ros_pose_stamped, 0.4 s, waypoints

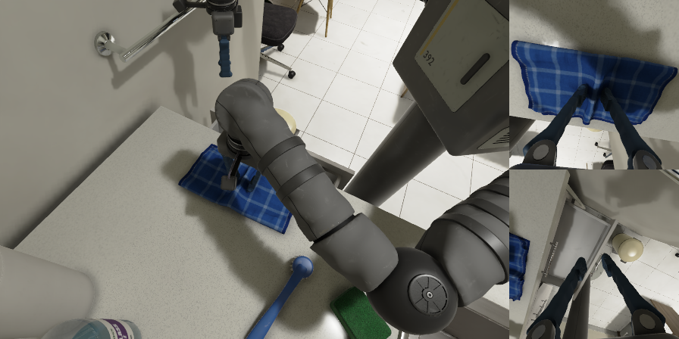R 547 -216 1004, 0 0 -100, -2 -100 0, 32. L 534 97 917, 0 0 -100, 83 -56 0, 29. Camera 578 392 1471, -12 -50 -86, -99 14 5
right_pose: {position: {x: 0.5475, y: -0.2158, z: 1.0044}, orientation: {x: 1.000, y: -0.008, z: -0.001, w: 0.002}}
right_gripper: {position: 0.0319}
left_pose: {position: {x: 0.5344, y: 0.0975, z: 0.9166}, orientation: {x: 0.882, y: 0.471, z: -0.002, w: 0.002}}
left_gripper: {position: 0.0290}

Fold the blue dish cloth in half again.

right_pose: {position: {x: 0.5478, y: -0.2159, z: 1.0041}, orientation: {x: 1.000, y: -0.008, z: -0.001, w: 0.002}}
left_pose: {position: {x: 0.5375, y: 0.0955, z: 0.9115}, orientation: {x: 0.882, y: 0.471, z: -0.001, w: 0.001}}
left_gripper: {position: 0.0164}
